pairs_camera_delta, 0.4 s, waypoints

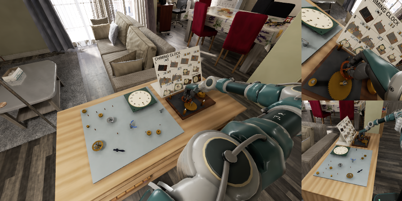R 250 -22 798, -8 67 74, -48 -67 56, 4, tips 14 36 124, 23 54 126, 6 56 126, -10 43 57, -22 42 52. Base. Head -49 47. Camera 647, 0 -68 -73

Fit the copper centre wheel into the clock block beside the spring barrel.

position x=+0 y=+10 z=+11 rotation rx=+0.1 ry=+0.1 rz=+0.0 grip=-4 thumb thumb_x=+2 thumb_y=+7 thumb_z=-3 index index_x=-1 index_y=-4 index_z=-1 middle middle_x=+1 middle_y=-4 middle_z=-2 ring ring_x=+0 ring_y=-1 ring_z=+0 little little_x=+0 little_y=-1 little_z=+0 | base forward=+0 left=+0 turn_left=+0.0 | head pan=+0.1 tilt=+0.0
